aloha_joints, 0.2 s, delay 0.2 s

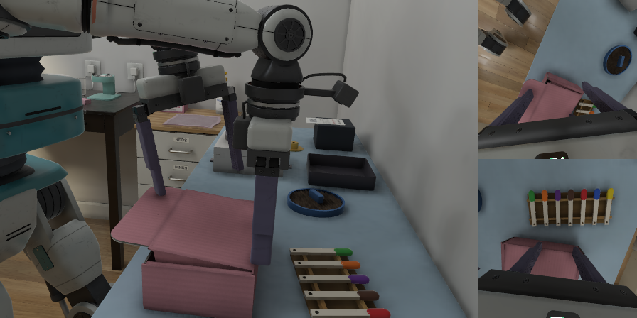R joints 94 7 -103 46 -78 83 22, 605 -91 78, 0 0 -100, 28 -96 0, 80. L joints 108 9 -109 96 -85 75 45, 460 4 110, 20 5 -98, 61 77 17, 128. Torso joints 308. Base. Camera 750 -560 344, -35 88 -31, 92 38 5
[1.894, 0.160, -1.904, 1.669, -1.479, 1.303, 0.789, 1.00, 1.633, 0.123, -1.802, 0.808, -1.369, 1.457, 0.387, 0.62, 0.308, 0.000, 0.000, 0.000]

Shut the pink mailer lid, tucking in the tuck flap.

[1.855, 0.145, -1.924, 1.695, -1.501, 1.276, 0.836, 1.00, 1.624, 0.122, -1.807, 0.808, -1.373, 1.445, 0.390, 0.62, 0.307, 0.000, 0.000, 0.000]
